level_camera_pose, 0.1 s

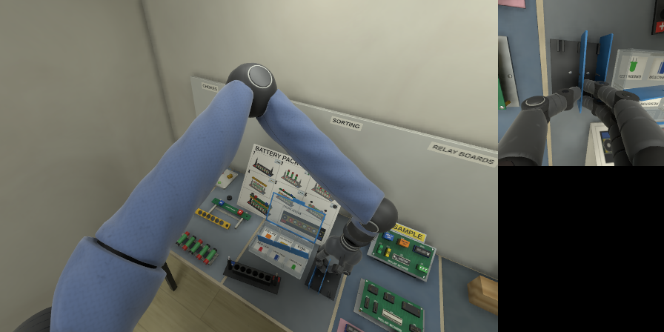R 291 806 390, -11 99 6, -85 -13 51, 0, tips 0 -10 176, 15 9 178, -15 9 177. Base. Camera 845, 1 65 76, 100 -1 0
R573701348489599506415487551000t500500500i500500500m500500500 B500500500

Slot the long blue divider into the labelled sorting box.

R573699348t500518491i500487494m500488494
